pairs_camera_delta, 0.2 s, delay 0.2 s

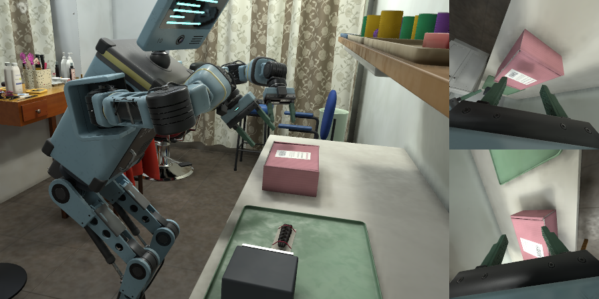R 110 -45 1144, 65 75 8, -72 59 35, 70. L 211 -110 1391, 8 92 -38, 99 -2 17, 69. Base. Camera 484, 4 -95 -31

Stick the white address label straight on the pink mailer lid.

R: position x=+0 y=+0 z=+0 rotation rx=+0.0 ry=+0.0 rz=+0.1 | L: position x=+5 y=-20 z=+28 rotation rx=+0.0 ry=+0.1 rz=-0.2 grip=+1 | base forward=+0 left=+0 turn_left=+0.0
